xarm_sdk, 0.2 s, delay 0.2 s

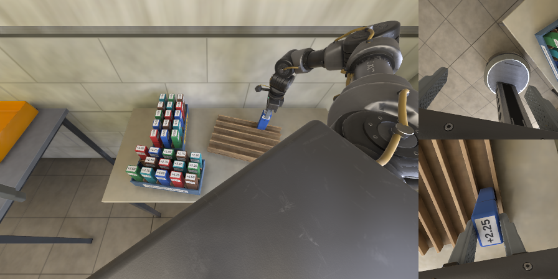R 407 -620 974, 0 0 -100, 64 -77 0, 31. L 431 330 1237, 0 0 -100, 0 -100 0, 110. Base. Head -35 57. Camera 107 -40 1621, 44 -31 -84, -57 -82 0
right.set_servo_cartesian([407.4, -619.5, 974.3, 179.8, -0.1, 40.0])
right.set_gripper_position(243)
left.set_servo_cartesian([430.7, 329.6, 1237.2, 180.0, 0.0, 0.0])
left.set_gripper_position(850)
base.move(0.0, 0.0, 0.0)
head.move(-34.7, 57.3)

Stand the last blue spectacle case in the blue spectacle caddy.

right.set_servo_cartesian([407.8, -618.8, 1004.5, 179.8, -0.2, 40.0])
right.set_gripper_position(198)
